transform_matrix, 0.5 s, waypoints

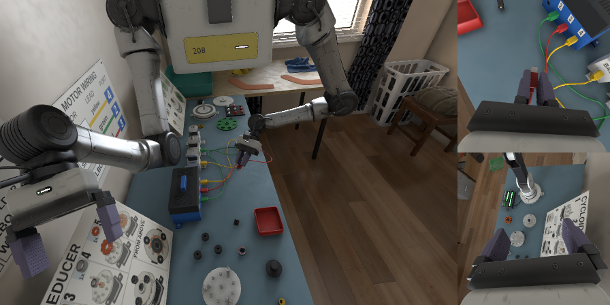R 592 -253 1187, 70 28 -66, 30 -95 -9, 94. L 104 47 849, 62 -50 -61, -63 -78 0, 15. Base. Camera 758 -35 1480, -75 4 -66, 10 99 -5
right matrix: 0.650 0.298 0.699 0.592 0.136 -0.951 0.279 -0.253 0.747 -0.086 -0.659 1.187; gripper: 0.094
left matrix: 0.473 -0.626 0.620 0.104 -0.382 -0.780 -0.496 0.047 0.794 -0.003 -0.608 0.849; gripper: 0.015
base: 0.000 0.000 0.000

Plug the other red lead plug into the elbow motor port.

right matrix: 0.650 0.298 0.699 0.591 0.136 -0.951 0.279 -0.253 0.748 -0.087 -0.658 1.187
left matrix: 0.185 -0.952 0.242 -0.080 -0.584 -0.305 -0.752 -0.030 0.790 -0.002 -0.613 0.849; gripper: 0.000
